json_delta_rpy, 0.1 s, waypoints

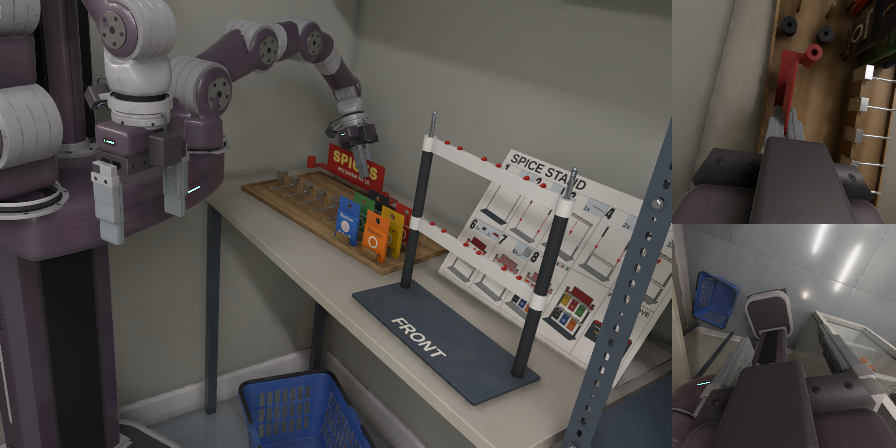R 297 -186 283, 1 1 -100, 0 -100 -1, 94. L 206 690 87, 46 -18 -87, -38 -92 -1, 7. Base. Camera 795 -683 601, -40 82 -41, 88 47 10

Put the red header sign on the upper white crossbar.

{"right": {"position": {"x": 0.6, "y": 0.2, "z": -0.1}, "rotation": {"roll": -0.3, "pitch": 0.4, "yaw": 0.0}}, "left": {"position": {"x": 43.4, "y": -61.3, "z": 92.0}, "rotation": {"roll": -0.1, "pitch": 0.0, "yaw": -0.1}, "grip": 0.00}, "base": {"forward": 0.1, "left": 0.0, "turn_left": 0.0}}
